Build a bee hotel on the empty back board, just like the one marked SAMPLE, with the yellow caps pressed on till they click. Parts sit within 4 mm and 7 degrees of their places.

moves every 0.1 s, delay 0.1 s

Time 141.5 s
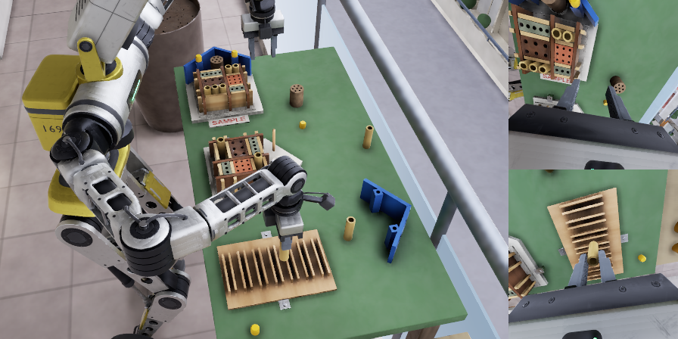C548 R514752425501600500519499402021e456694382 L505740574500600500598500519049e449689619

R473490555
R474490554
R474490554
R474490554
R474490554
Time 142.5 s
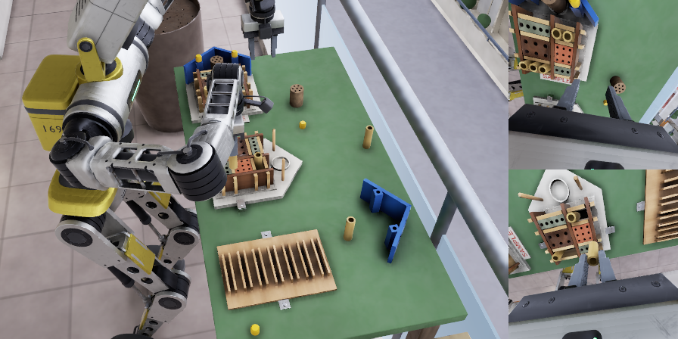C548 R484741485500600499519499402021e476681414 L505740574500600500598500519049e449689619

R488510525
R497513508
R501510500
R500505500
hold
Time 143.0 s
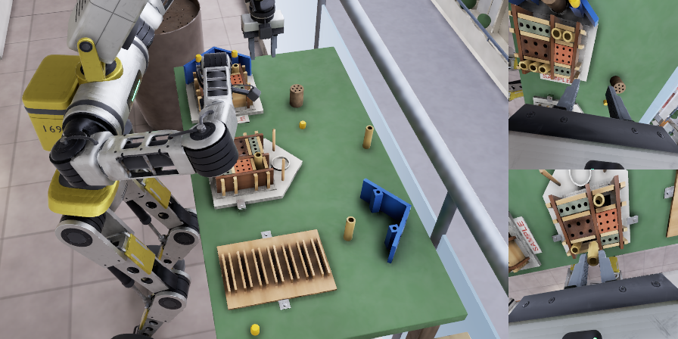C548 R479745497500600500519500402021e480681425 L505740574500600500598500519049e449689619

hold
hold
hold
hold
R500504500
R501508500
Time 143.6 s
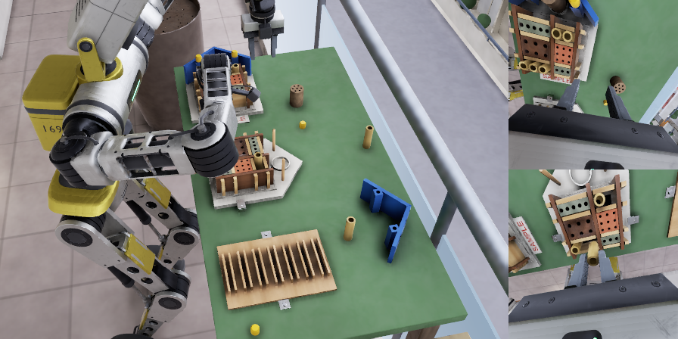C548 R479746497500600500519500402021e480682425 L505740574500600500598500519049e449689619

R501513500
R500517500
R500523500
R500526500
R500522499
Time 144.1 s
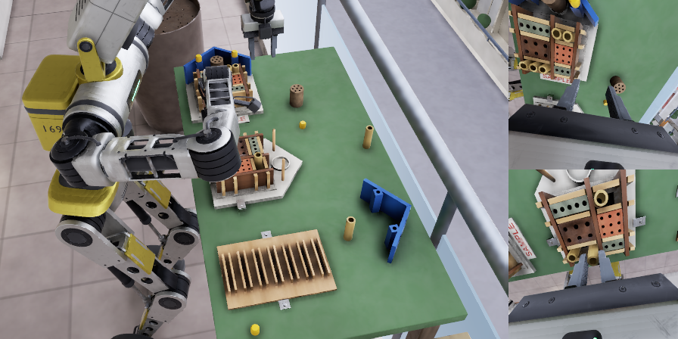C548 R479755497500600500519500402021e482686426 L505740574500600500598500519049e449689619

R500515499
R499507500
hold
hold
hold
R500500500500500500510
